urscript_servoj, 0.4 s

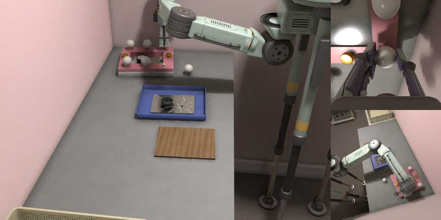R joints -13 106 90 90 -106 -90 -84, 685 -303 80, 0 -1 -100, 13 -99 1, 35. Torso joints 580. Base. Camera 433 1373 860, 12 -81 -57, -99 -14 -2
servoj([-0.2215, 1.8426, 1.5688, 1.5687, -1.8417, -1.5668, -1.4742])
rq_move(180)
set_torso([0.580])
set_base([0.000, 0.000, 0.0000])

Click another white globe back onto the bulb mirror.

servoj([-0.2188, 1.8097, 1.5916, 1.5789, -1.8107, -1.5434, -1.4812])
rq_move(199)
